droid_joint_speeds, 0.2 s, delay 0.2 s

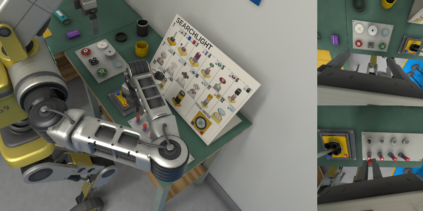R joints 96 53 -97 133 -90 86 -121, 314 -169 97, 0 -1 -100, 36 -93 1, 13. L joints 115 63 -90 133 -66 99 -108, 295 215 216, 0 0 -100, 0 -100 0, 110. Torso joints 357. Base. Camera 89 -610 860, 32 46 -83, 87 -49 6

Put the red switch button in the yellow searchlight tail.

[-0.16, -0.61, -0.02, -0.17, -0.16, -0.07, 0.23, 0.92, 0.00, 0.00, 0.00, 0.00, 0.00, 0.00, 0.01, 0.00, 0.001, 0.000, 0.000, 0.00]
